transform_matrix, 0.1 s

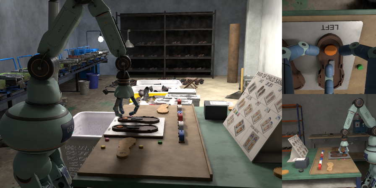R 348 53 915, 0 0 -100, 50 86 0, 42, tips 0 -29 134, 25 14 134, -25 14 134. Base. Camera 593 -1249 1299, -12 97 -21, 99 12 -1
matrix: -0.863 0.504 0.003 0.348 0.504 0.863 0.001 0.053 -0.002 0.002 -1.000 0.915; gripper: 0.042; thumb: 0.000 -0.029 0.134; index: 0.025 0.014 0.134; middle: -0.025 0.014 0.134
base: 0.000 0.000 0.000

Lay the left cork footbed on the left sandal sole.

matrix: -0.784 0.621 0.003 0.353 0.620 0.784 -0.019 0.022 -0.014 -0.013 -1.000 0.921; gripper: 0.052; thumb: 0.000 -0.034 0.135; index: 0.030 0.017 0.135; middle: -0.029 0.017 0.135
